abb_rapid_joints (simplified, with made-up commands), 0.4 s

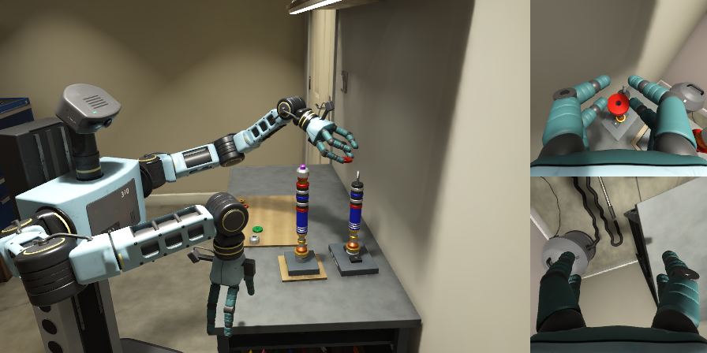R joints 108 35 -96 82 -76 96 136, 530 -173 108, 0 0 -100, 0 100 0, 112, tips 19 -66 131, 19 66 131, -19 66 131, -19 -66 131. L joints 96 44 -57 69 -100 63 -91, 705 263 330, 82 -35 -45, -39 -92 1, 22, tips 19 20 130, 19 -19 130, -19 -24 131, -19 23 131. Torso joints 490. Base. Camera 810 -774 658, -30 88 -36, 95 31 -2
T_ROB_R: MoveAbsJ [108.2,35.5,-96.3,81.8,-76.1,96.3,136.3], v10, fine, tool0;
T_ROB_R: g_MoveTo 111.7;
T_ROB_R: Set_thumb [18.6,-65.8,131.2];
T_ROB_R: Set_index [18.6,65.7,131.2];
T_ROB_R: Set_middle [-18.6,65.7,131.2];
T_ROB_R: Set_ring [-18.6,-65.7,131.2];
T_ROB_L: MoveAbsJ [95.9,44.1,-56.6,68.7,-99.8,62.9,-90.7], v10, fine, tool0;
T_ROB_L: g_MoveTo 22.0;
T_ROB_L: Set_thumb [18.6,19.6,130.3];
T_ROB_L: Set_index [18.6,-18.5,129.6];
T_ROB_L: Set_middle [-18.6,-23.8,131.1];
T_ROB_L: Set_ring [-18.6,23.3,130.9];
Set_torso [490.0];
Set_base [0.0,0.0,0.0];

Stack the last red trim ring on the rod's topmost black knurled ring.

T_ROB_R: MoveAbsJ [108.2,35.6,-96.3,82.0,-76.0,96.3,136.4], v10, fine, tool0;
T_ROB_L: MoveAbsJ [99.6,27.6,-57.7,44.5,-100.0,58.1,-101.8], v300, fine, tool0;
T_ROB_L: g_MoveTo 22.2;
T_ROB_L: Set_thumb [18.6,20.1,130.3];
T_ROB_L: Set_index [18.6,-18.4,129.6];
T_ROB_L: Set_middle [-18.6,-17.8,129.4];
T_ROB_L: Set_ring [-18.6,18.0,129.8];
Set_base [-0.1,0.1,0.0];
